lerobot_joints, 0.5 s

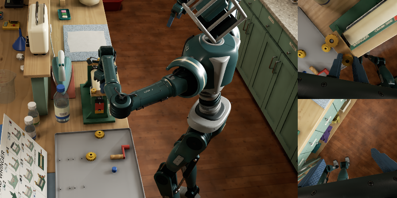R joints 135 74 -106 129 -76 94 -125, 356 -288 1193, 26 1 -96, 0 -100 -1, 110. L joints 77 66 -69 115 -92 100 -140, 407 299 1066, 1 1 -100, -13 -99 -1, 24. Torso joints 471. Base. Camera -415 1521 2286, 33 -68 -65, -86 -50 9
{"right_j1.pos": 134.6, "right_j2.pos": 74.2, "right_j3.pos": -105.8, "right_j4.pos": 129.2, "right_j5.pos": -75.7, "right_j6.pos": 94.4, "right_j7.pos": -125.4, "right_grip.pos": 100, "left_j1.pos": 77.1, "left_j2.pos": 65.5, "left_j3.pos": -69.4, "left_j4.pos": 114.6, "left_j5.pos": -91.8, "left_j6.pos": 100.3, "left_j7.pos": -139.7, "left_grip.pos": 22, "t1.pos": 471.5, "forward.pos": 0.0, "left.pos": 0.0, "turn_left.pos": 0.0}

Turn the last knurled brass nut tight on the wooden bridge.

{"right_j1.pos": 134.4, "right_j2.pos": 74.4, "right_j3.pos": -106.0, "right_j4.pos": 129.3, "right_j5.pos": -76.0, "right_j6.pos": 94.1, "right_j7.pos": -125.4, "right_grip.pos": 100, "left_j1.pos": 76.4, "left_j2.pos": 65.3, "left_j3.pos": -69.0, "left_j4.pos": 114.6, "left_j5.pos": -92.4, "left_j6.pos": 100.3, "left_j7.pos": -120.6, "left_grip.pos": 36, "t1.pos": 473.7, "forward.pos": -0.2, "left.pos": -0.1, "turn_left.pos": 0.0}
